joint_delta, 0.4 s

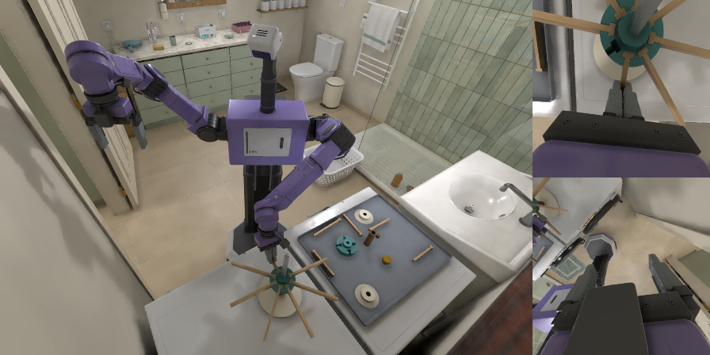R joints 169 37 27 63 68 159 114, 431 -413 581, 0 0 -100, 0 -100 0, 94. L joints 121 -2 44 86 -51 -63 -66, 545 6 142, 28 11 -95, 41 -91 1, 7. Torso joints 823. Base. Camera 1013 -67 1022, -71 6 -70, 4 100 4

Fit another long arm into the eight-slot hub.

L499499500499499501500515 B500500500
